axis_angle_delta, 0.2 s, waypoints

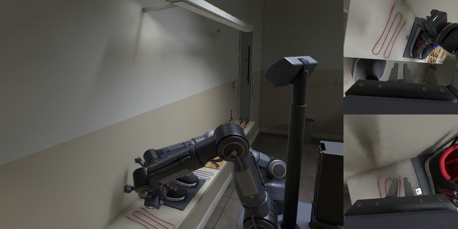R 621 145 86, 39 -9 -92, -21 -98 0, 16. L 440 262 169, 15 -65 -75, 22 -71 67, 13. Base. Camera -27 975 719, 47 -85 -23, -88 -48 -4

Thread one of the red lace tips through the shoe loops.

right position: 1.8 0.7 -3.9; rotation: 0.12 -0.98 0.17 0.8
left position: -0.3 -0.5 -1.6; rotation: -0.93 -0.13 0.34 5.6
base: 0.0 0.0 0.0
